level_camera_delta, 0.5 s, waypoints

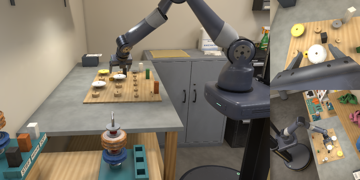R -97 331 1197, -19 76 62, 96 0 29, 92. Base. Camera 1302, -1 36 93, 100 2 0

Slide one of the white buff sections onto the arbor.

R499527499 B500500500
